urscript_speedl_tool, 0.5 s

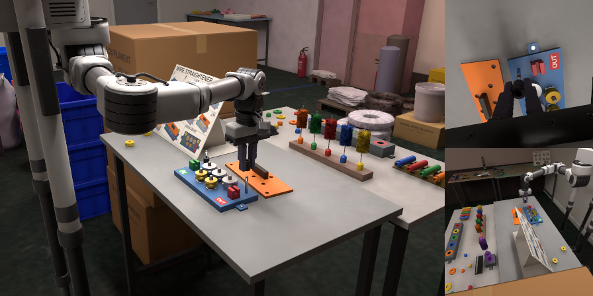R 65 450 980, 0 100 1, -84 0 -54, 17. Base. Camera 550, 0 38 93, 100 0 0

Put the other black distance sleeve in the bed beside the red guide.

speedl(in_tool([0.001, 0.000, 0.054, 0.00, 0.00, 0.00]), a=5)
rq_move(255)
set_base([0.000, 0.000, 0.000])
